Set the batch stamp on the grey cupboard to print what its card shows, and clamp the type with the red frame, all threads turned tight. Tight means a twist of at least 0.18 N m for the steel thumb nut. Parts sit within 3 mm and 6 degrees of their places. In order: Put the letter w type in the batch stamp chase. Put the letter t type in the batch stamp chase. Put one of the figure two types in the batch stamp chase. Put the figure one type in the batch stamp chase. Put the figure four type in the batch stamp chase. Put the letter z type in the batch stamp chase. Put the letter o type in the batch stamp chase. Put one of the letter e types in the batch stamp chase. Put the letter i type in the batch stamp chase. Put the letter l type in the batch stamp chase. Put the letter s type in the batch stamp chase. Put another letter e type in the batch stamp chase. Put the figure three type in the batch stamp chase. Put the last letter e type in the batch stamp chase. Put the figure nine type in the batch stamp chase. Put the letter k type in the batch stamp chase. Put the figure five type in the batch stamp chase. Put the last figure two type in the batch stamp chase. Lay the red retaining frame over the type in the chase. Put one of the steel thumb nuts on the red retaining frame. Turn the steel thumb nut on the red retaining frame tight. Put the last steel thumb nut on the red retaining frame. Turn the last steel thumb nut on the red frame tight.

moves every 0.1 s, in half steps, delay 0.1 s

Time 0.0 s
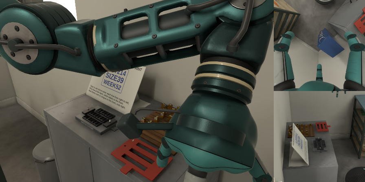C526 R518566297500600500553500585148t500416653i573542653m427542653e463517325

hold
R501508520502504501500
R506520549506512502500
R508532584511518505500
R505538608513522506500
R495540618513524506500
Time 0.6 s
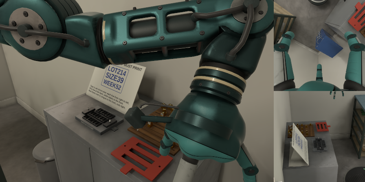C526 R519571309498600505560497580148t500416653i573542653m427542653e465513329

R489538617510524506500e510466547
R484534613510522506500e509460546
R483528612511522505500e506464547
R480528613511524505500
R477530618509526504500
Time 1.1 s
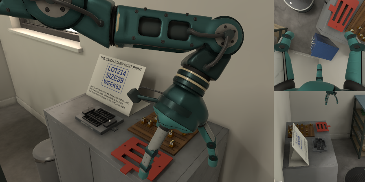C526 R516579336495599514574494567148t500416653i573542653m427542653e468504341

R475530624509528504500
R477526625511530505500
R475528624511530505500
R475526624511530505500
R474524626511532505500
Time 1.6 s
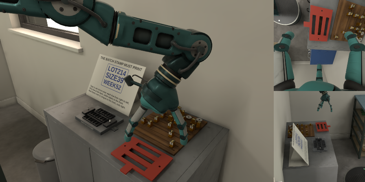C526 R509587372497597524590492543148t500416653i573542653m427542653e467505354

R474524626511532505500
R475520624513532506500e475560543
R472518622512530508500e464580541
R465516620512530508500e461574539
R459510619512528508500e458568540
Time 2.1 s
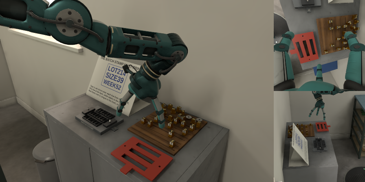C526 R502592404499594534599495515148t500416653i573542653m427542653e461516366

R452504619512528508500
R439498613512526508500
R429490607512524508500
R417484596510520506500
R406478587508518505500
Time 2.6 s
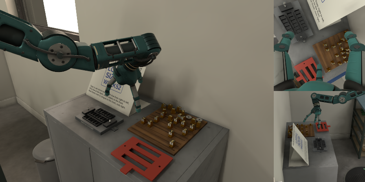C526 R487592434502591542600502492148t500416653i573542653m427542653e448535376

R395472575508518503500
R392464564508516503500
R387458554507516500500
R388454545508516498500
R399456535509516497500
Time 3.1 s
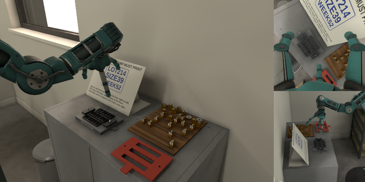C526 R459583452507588546597504477148t500416653i573542653m427542653e428552379

R414458526509514497500
R437466517507512497500
R459476512507508497500
R482488505
hold
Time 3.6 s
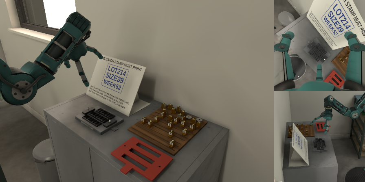C526 R442575457515585551594503467148t500416653i573542653m427542653e414560379

hold
R502500501
hold
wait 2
B500500499
B500500491
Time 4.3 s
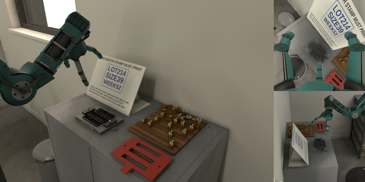C526 R442574457515585551594503467148t500416653i573542653m427542653e414560379

B500500476
R501500498 B500500458
R504500498 B500500445
B500500435
B500500429
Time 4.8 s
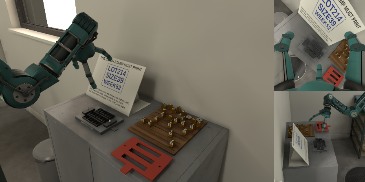C526 R455574450520585549590503457148t500416653i573542653m427542653e419560374

R501500498 B500500426
B500500429
B500500435
B500500445
B500500457
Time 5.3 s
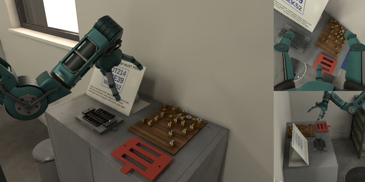C526 R484574424532585543577503436148t500416653i573542653m427542653e430560361

B500500473
R497500504 B501500489
B509500499
B524500502
R503502504 B539500501
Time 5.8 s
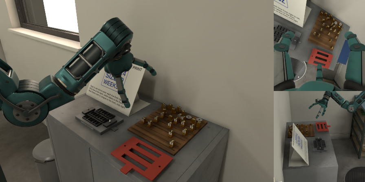C526 R493574415536585540571503430148t500416653i573542653m427542653e434560356

B551500500
B558500500
B560500500
B556500500
B547500500
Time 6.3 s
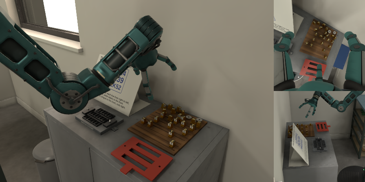C526 R515575430535585539571503430148t500416653i573542653m427542653e456560370

B534500500
B518500500
hold
hold
hold
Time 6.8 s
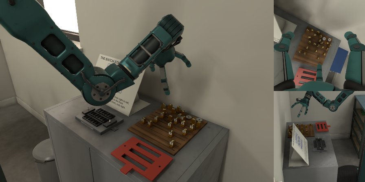C526 R528575438535585539571503430148t500416653i573542653m427542653e469560379

hold
hold
hold
hold
hold
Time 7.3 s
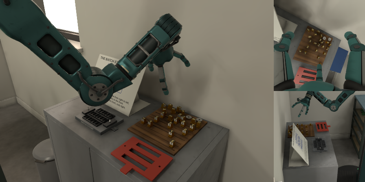C526 R527575438535585539571503430148t500416653i573542653m427542653e468560378

hold
hold
R500502500
R502512502e500510500
R502528500e500526500
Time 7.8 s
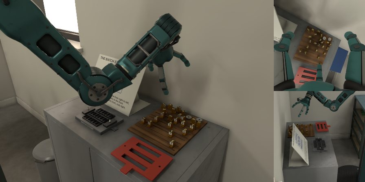C526 R527574437536585540571503430148t500416653i573542653m427542653e468560378

R500542500e500540500
R498552500e496546498
R498550500e496546499
R500546500e500544500
R502542500e502544500
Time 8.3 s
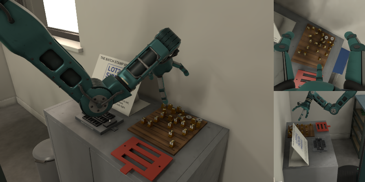C526 R527585437535585539571503430148t500416653i573542653m427542653e467570378

R500542500e502544500
R500536500e502542500
R500522500e504532502
hold
R500500500
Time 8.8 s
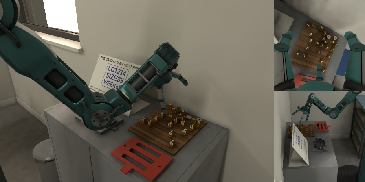C526 R527595437535585539571503430148t500416653i573542653m427542653e468580378

hold
hold
hold
Rt500503500i495497501m505497501
Rt500520506i480489506m520489506
Rt500529507i480489505m520489505
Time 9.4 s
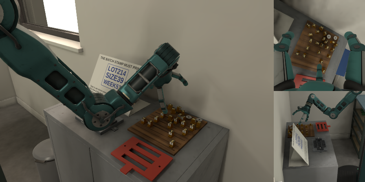C526 R527595437535585539571503430148t500416653i572541653m428541653e468580378

Rt500529506i480489504m520489504
Rt500529502i480488501m520488501
Rt500526500i480489500m520489500
Rt500521498i480489499m520489499
Rt500515497i481489497m519489497
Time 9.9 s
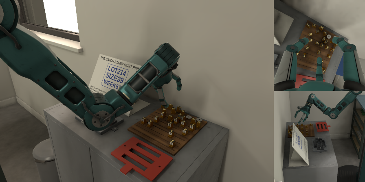C526 R527595437535585539571503430074t500459660i542524658m458524658e468580378

Rt500511495i482490496m518490496
Rt500510494i487492495m513492495
hold
hold
R494488499500490484500
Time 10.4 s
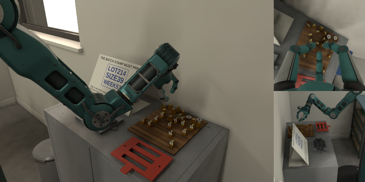C526 R527595437535585539571503430025t500479653i518511653m482511653e468580378

R488478498500480466500
R480484499499466445500
R476498497497454431500
R476508497493448425500
R480510497492444422500
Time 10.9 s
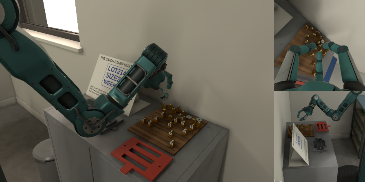C526 R524592437553569549581475447023t500480652i517510652m483510652e460586376

R482512498490442424500
R484514498487440426500
R486516498485440430500
R486514496481438431500
R486514498478436433500
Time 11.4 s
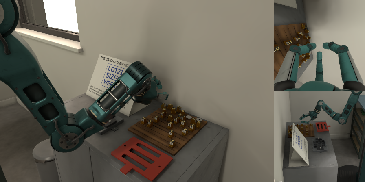C526 R520594437558539572566426487023t500480652i517510652m483510652e447592369

R488514498476434432500
R488516498474434436500
R488514500470434438500
R488512500467434439500
R488512500465432441500
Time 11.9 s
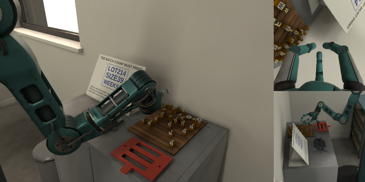C526 R516598437525530592500405531023t500480652i517510652m483510652e446592367

R486514502463432443500
R488514502461432445500
R488514502458432448500
R485514504456432450500
R483516506454432452500
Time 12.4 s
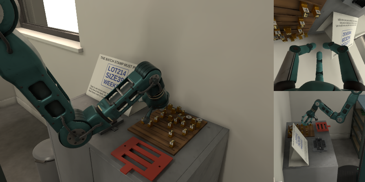C526 R512602437491557582435435538023t500480652i517510652m483510652e453589372

R483518506451432454500
R483520506449434455500
R481524506447434457500
R479528505445436459500
R479534505445438461500
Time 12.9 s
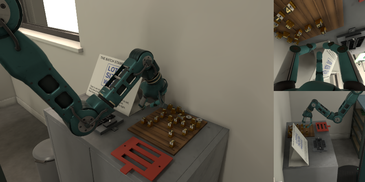C526 R507608437484590540402480506023t500480652i517510652m483510652e455586381

R483542504454448468500
R486548502465462477500
R492540501479480487500
R496528499
hold
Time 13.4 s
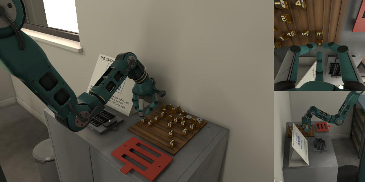C526 R504618437499600501405500470023t500480652i517510652m483510652e448587386

hold
R502500500
hold
hold
hold
hold
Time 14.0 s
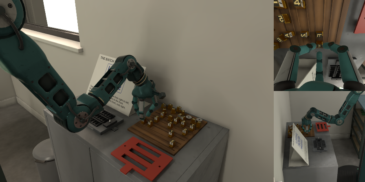C526 R504620437500600500405500469023t500480652i517510652m483510652e448587385

R500508500
R500518500
R498522500
R498518500
R500512500
hold
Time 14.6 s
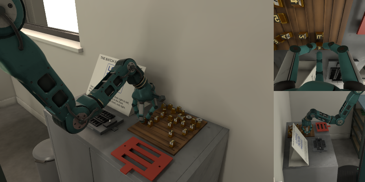C526 R504624437500600500405500469023t500480652i517510652m483510652e447588384

hold
hold
Rt500504500i496498500m504498500
hold
Rt500504500i496498500m504498500
Rt500499500i500500499m504498500
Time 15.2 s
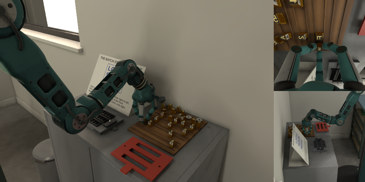C526 R504624437500600500405500469018t500483652i515509653m485508652e447588384

Rm504498500
Rm504498500
Rt500505498i495497498m503498498
Rt500506498i493496498m503498497
Rm502499498
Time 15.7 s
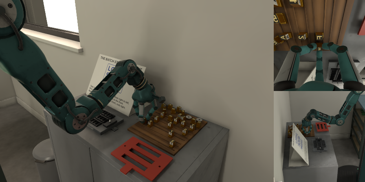C526 R504624437500600500405500469014t500483652i515509652m490506652e447588384

Rt500504499
Ri495497498
hold
hold
R500470500
R494444499
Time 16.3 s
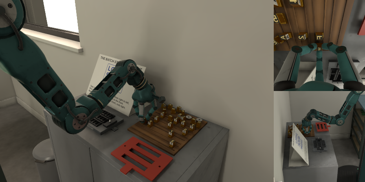C526 R504624437500600500405500469013t500483653i514508652m490506651e447588384

R472444498498500500500
R444466495494498497500t500505498i494497497
R406482492491498493500i494497497
R376490490489498489500i494497497
R362494491492500487500
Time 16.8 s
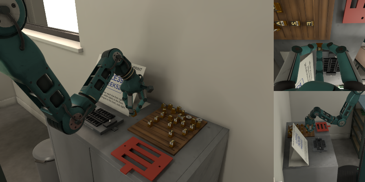C526 R490614436504600496405503468013t500483653i514508652m490506651e443589385

R360500490494500485500
R372504490498500486500
R388508490502502486500
R420514492501502490500
R448516495501500494500
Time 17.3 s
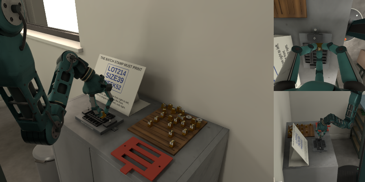C526 R458614433518598494406515469013t500483653i514508652m490506651e427593376

R476512499
Ri493498497
Ri493498497
R500500500i493498497
Ri493498497
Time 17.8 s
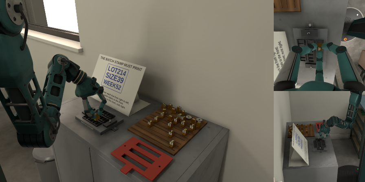C526 R454616433519598494407517469013t500483653i514508652m490506651e425594373

Ri493498497
Ri493498497
Ri493498497
Ri493498497
Ri493498497
R500502500i493498497
R504512499502502500500i493498497
R506524497502502502500i493498497
R506522499i493498497
R502512500i493498497
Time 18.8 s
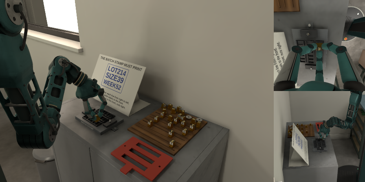C526 R454619433519598494406516469013t500483653i514508652m490506651e425594372

R498508502i493498497
R496508501i493498497
R500508500503500508500i493498497
R506506499504500517500i493498497
R508504497503500523500i493498497
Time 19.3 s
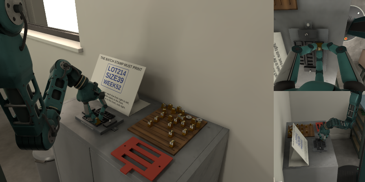C526 R454622433516599495406514470013t500483653i514508652m490506651e425594370

R508504497503500521500i493498497
R504502499502500512500i493498497
R500500500501500504500i493498497
Ri493498497
Ri493498497
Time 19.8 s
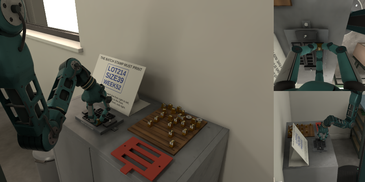C526 R455623433503600497405502470013t500483653i514508652m490506651e427594370

Rt500504498i495498498
Rt500501500i498499500m501500500
Rt500499500i501500500m499500500
R500500498t500499500i501501500m499501500
Rt500498500i502501500m498501500
